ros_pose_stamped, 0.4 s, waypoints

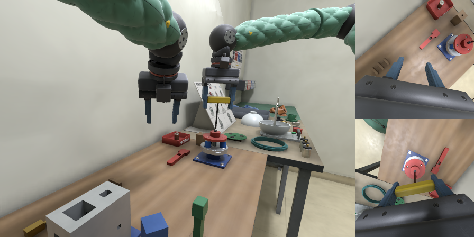R 601 -310 197, 0 0 -100, 78 63 0, 79. L 678 -98 177, 26 -33 -91, -78 -63 0, 56. Camera 393 293 283, 50 -84 -22, -85 -52 4
right_pose: {position: {x: 0.6008, y: -0.3104, z: 0.1974}, orientation: {x: -0.433, y: -0.901, z: 0.000, w: 0.002}}
right_gripper: {position: 0.0792}
left_pose: {position: {x: 0.6781, y: -0.0981, z: 0.1769}, orientation: {x: 0.880, y: -0.422, z: 0.194, w: 0.095}}
left_gripper: {position: 0.0561}

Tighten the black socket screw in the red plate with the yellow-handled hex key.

right_pose: {position: {x: 0.5999, y: -0.3098, z: 0.1954}, orientation: {x: -0.434, y: -0.901, z: -0.001, w: 0.002}}
right_gripper: {position: 0.0693}
left_pose: {position: {x: 0.6782, y: -0.0982, z: 0.1768}, orientation: {x: 0.878, y: -0.426, z: 0.194, w: 0.095}}
